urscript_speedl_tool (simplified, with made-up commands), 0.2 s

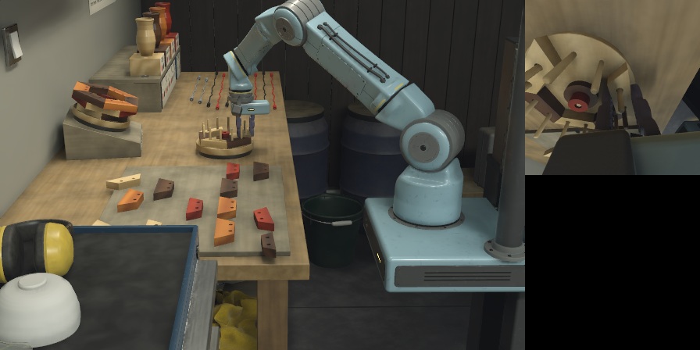R -61 550 1870, 0 100 -1, 99 0 13, 23. Camera 603, 0 34 94, 100 0 0

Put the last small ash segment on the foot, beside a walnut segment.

speedl(in_tool([0.000, 0.000, 0.021, 0.00, 0.00, 0.00]), a=5)
rq_move(255)
